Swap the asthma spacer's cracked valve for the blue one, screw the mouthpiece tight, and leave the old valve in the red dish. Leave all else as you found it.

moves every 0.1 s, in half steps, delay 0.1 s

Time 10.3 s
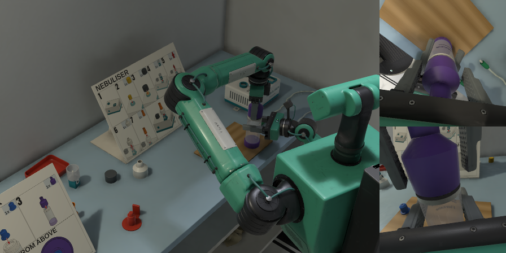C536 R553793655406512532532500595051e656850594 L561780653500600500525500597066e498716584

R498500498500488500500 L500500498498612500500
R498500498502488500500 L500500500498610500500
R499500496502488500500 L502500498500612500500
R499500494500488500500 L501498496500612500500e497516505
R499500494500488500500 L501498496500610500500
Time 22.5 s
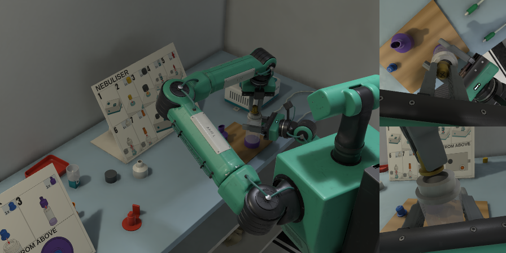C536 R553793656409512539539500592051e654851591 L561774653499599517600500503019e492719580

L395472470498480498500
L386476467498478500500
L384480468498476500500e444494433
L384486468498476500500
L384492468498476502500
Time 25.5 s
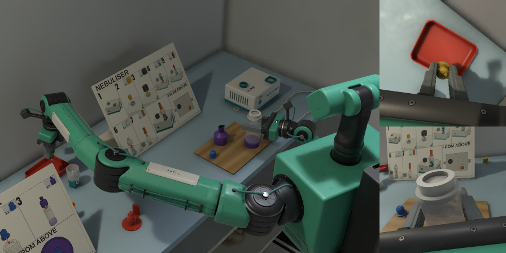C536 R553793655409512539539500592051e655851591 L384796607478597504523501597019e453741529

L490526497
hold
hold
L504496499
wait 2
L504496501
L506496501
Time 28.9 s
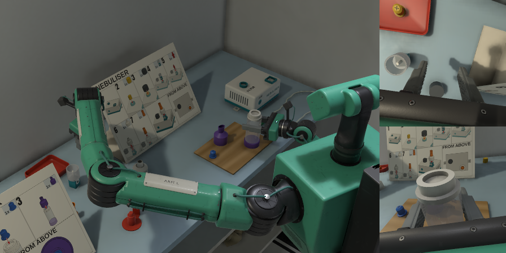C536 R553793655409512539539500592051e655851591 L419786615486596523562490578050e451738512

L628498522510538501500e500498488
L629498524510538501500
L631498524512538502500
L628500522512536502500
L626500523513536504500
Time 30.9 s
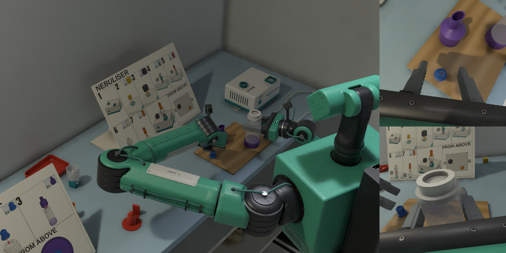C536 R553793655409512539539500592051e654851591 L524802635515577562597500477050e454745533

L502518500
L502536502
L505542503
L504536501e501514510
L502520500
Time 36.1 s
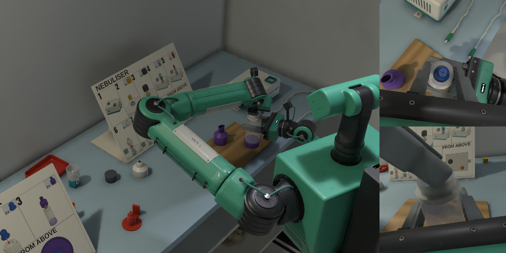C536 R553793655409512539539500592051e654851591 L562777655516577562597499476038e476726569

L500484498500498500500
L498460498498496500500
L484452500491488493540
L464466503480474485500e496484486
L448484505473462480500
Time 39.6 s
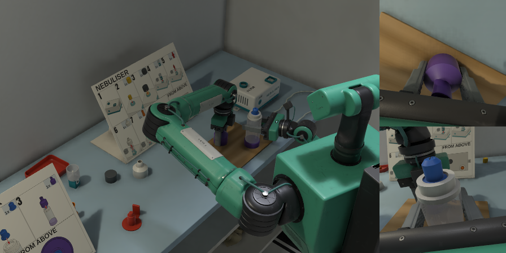C536 R553793655409512539539500592051e654851591 L533813656500600500539500592051e482738579

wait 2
L504464497502496500500
L506428499502488500500
L514400498506474499500
L522388497508460499500
L526382496508452499500e514430488
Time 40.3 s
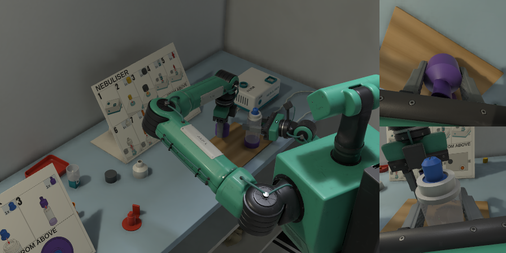C536 R553793655409512539539500592051e654851591 L535800655500600502529498596051e482732577

L528382498508450497500e518430487
L540390496509446495500
L556402494509444493500
L575436489509446493500
L587474488507452495500
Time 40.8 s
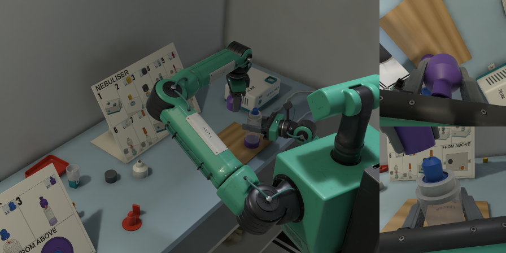C536 R553793655409512539539500592051e655851591 L545770654501599511481490598051e487713574

L577506489505464495500
L555524492503476495500
L529538494503486495500
L514540496
L504526497
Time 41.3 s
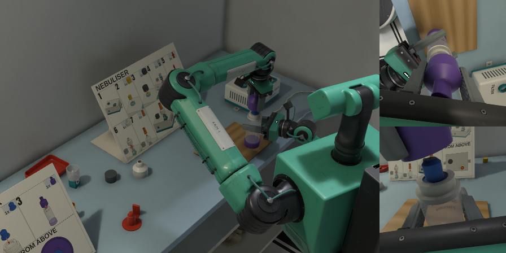C536 R553793655409512539539500592051e654851591 L562772652501599516452487587051e495709578

hold
L500498498
hold
L500500498
L499508496500498500500
L499516496
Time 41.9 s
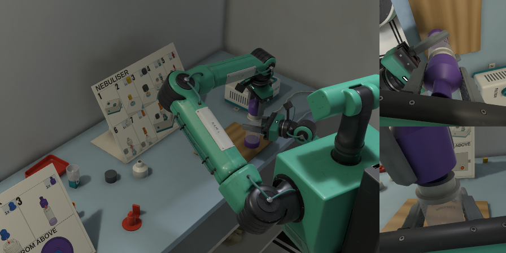C536 R553793655409512539539500592051e654851591 L562775652502599516452487587051e495710578

L499512496500498500500
L502504498500498500500
L503500504498498500500
L503500508496498501500
L501502506490496501500
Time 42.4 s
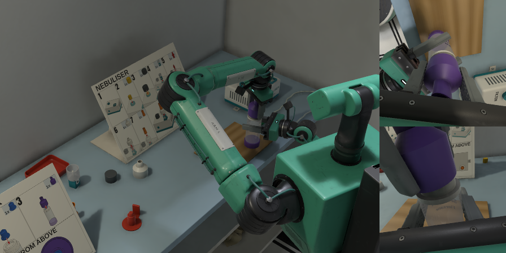C536 R553793655409512539539500592051e655851591 L562778652501599515450487586051e495711579

L500502502484496500500
L500502500482498501500
L500502498484498502500
hold
hold
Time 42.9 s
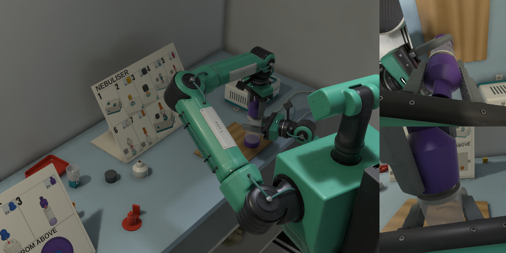C536 R553793656409512539539500592051e654851591 L563779653501600501448499585051e499714583

L499500496498500500500
hold
hold
R499500496502496500500 L500500498498546502500
R499500496502492500500 L500500498498594502500
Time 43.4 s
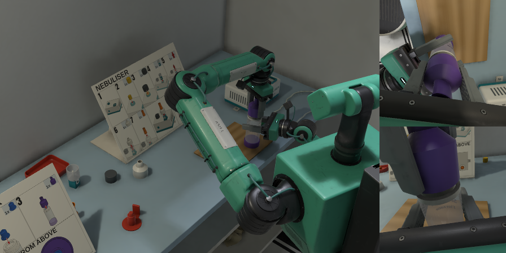C536 R553793656409512539539500592051e654851591 L562779653501600501448500585051e499714584

R499502496502488500500 L500502498498610500500
R499502496502488498500 L500502498498612500500
R499502496502488498500 L500502500500610500500
R500500498502488500500 L500500500500610502500
R499500496502488500500 L500500500500612502500
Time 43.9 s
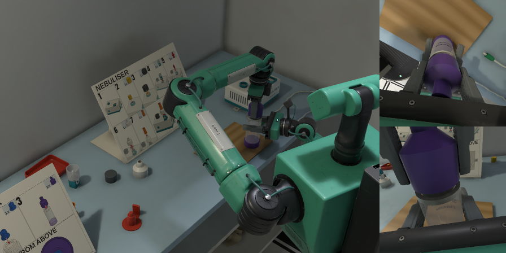C536 R552793655405512530530501595051e659849597 L562779653501600500540500592051e497721585

R499500496502488500500 L502500500500612502500e499518506
R499500496502488500500 L502500498500612500500
R499500496502488500500 L502500498500612500500
R499500496502488500500 L500502498500612500500
R499500496502488500500 L500502500500612500500
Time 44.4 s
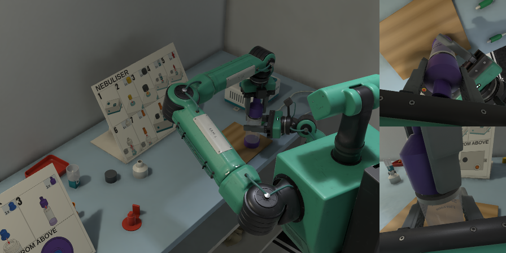C536 R552793654403512520520500598051e663847602 L562779653500600500599500511051e496726587

R499500496502488500500 L502502500498612500500
R499500496502488500500 L502500500500612500500
R499500496502488500500 L502500498500610500500
R499500494502488500500 L502500498500610500500
R499500494502488500500 L502500498500612500500
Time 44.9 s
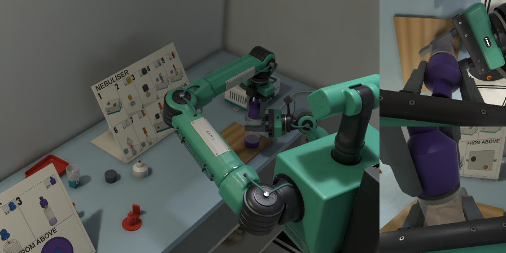C536 R552793653401512509510501600051e667845608 L562779653500600500560500420051e495732588

R499500494502488500500 L502500498500612500500
R497500496502488500500e498494514 L502502500498612500500e503510504
R497500496502488500500 L502502500498612500500
R497500494502488500500 L502502498500612500500
R497500494502488498500 L502502498500610500500
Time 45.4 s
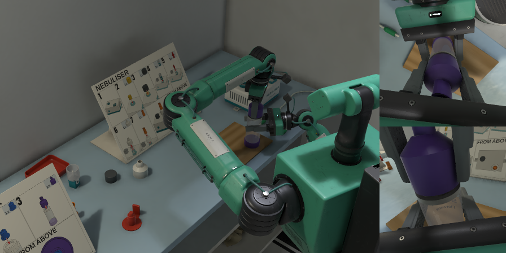C536 R552793653401511499499501600051e668843611 L563779653500600500460500408051e495735589

R497502494502488498500 L502500498498610500500
R497500494502488500500 L502500498498612500500
R497500494502488500500 L502500498500612500500
R497502494502488498500 L502500498500612500500
R497502494502488498500 L502500498498612500500
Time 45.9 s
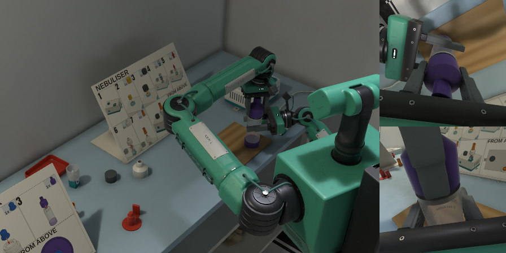C536 R553793652401511489489501599051e668841615 L562780653500600500401500489051e495739589

R497502494502488498500 L502500498498604500500
L502500498500564500500
L502498498500524500500
R498500498502498500500
hold
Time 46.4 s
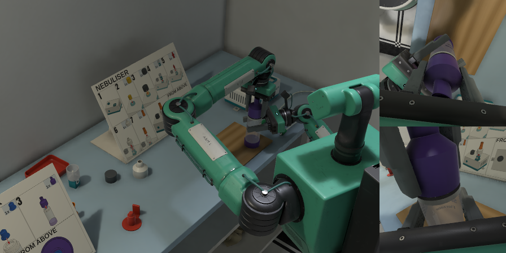C536 R553793651402512482482500598051e668840617 L562780653500600500417500556051e495741590

hold
L501498496500498500515
hold
hold
hold
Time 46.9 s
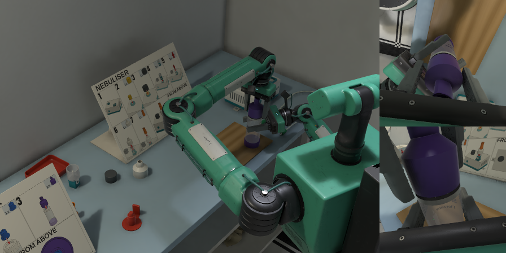C536 R553793651403512481481500598051e668840618 L562780653500600500417500556066e495740590

L500500498500492500500
R498500498502504500500 L500500498500454500500
R498500500502510500500 L500498498500412500500
R498500500500512502500 L500496498502394500500
R498500500500512502500 L500498498502390500500e499484496
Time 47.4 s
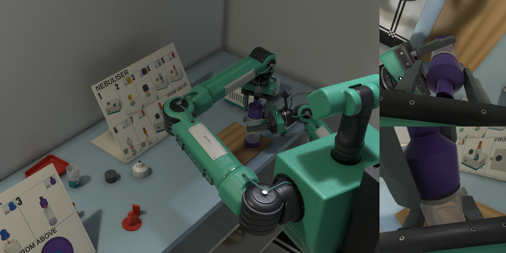C536 R552793652402513484484500599051e669840617 L563780653500600500403500525066e495740590

R498500500500512500500 L498500498502388500500
R498500500500512500500 L498498498502388500500
R498500500500512502500 L497498496500388500500
R498500500500512502500 L499498496500388500500
R498500500500512500500 L500498498502388500500
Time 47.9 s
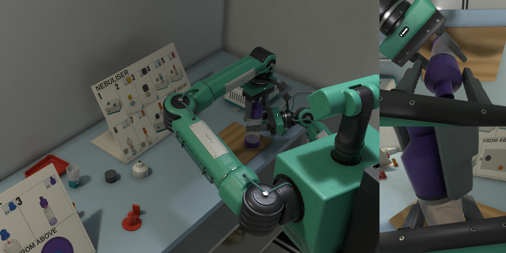C536 R552793652401512495495500600051e669842614 L562780653500600500429499429066e495736589

R498500500500512500500 L500498498502388500500
R498500500502510502500 L499498496502390500500
R498500500500510500500 L499498496502390500500
R498500500500512500500 L500498498502390500500
R498500500500512502500 L498498498502388500500
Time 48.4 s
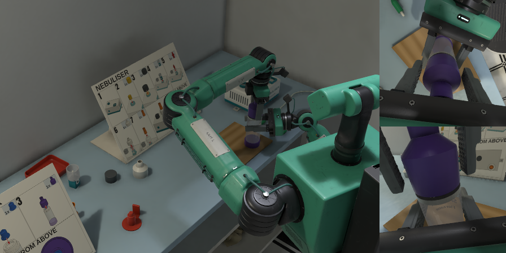C536 R552793653401513505505500600051e668844610 L563780653500600500526500403066e495733588

R498500500500512500500 L498498498502388500500
R498500500500512500500 L500498498502390500500
R500500500500512502500 L500498498500388500500
R500500502502512500500 L500498498500388500500e503478495
R498500502500512500500 L500498498502388500500
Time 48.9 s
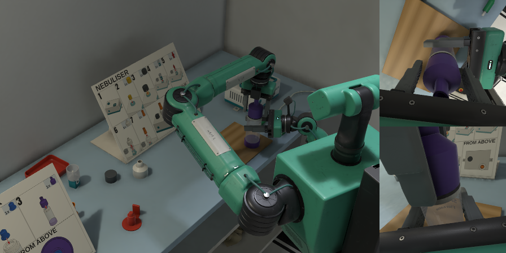C536 R552793654402512516516500599051e665846606 L563780653500600500597500474066e496729587

R498500502500512502500 L499498496502390500500
R500500500500512500500 L499498496502388500500
R500500500500512500500 L498498498500388500500
R500500500500512500500 L498498498500388500500
R500500502500512500500 L500498498500388500500
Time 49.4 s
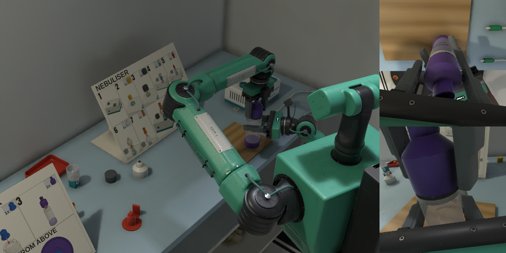C536 R553793655404512526526500596051e662848600 L563780653500600500571500571066e497723586

R500500502500512500500 L502498498500390500500
R500500502500512500500 L500498498502390500500
R500500502500512500500 L500498498502388500500
R502500502500510500500 L498496498500396500500
R502500500500506500500 L500498498500434500500
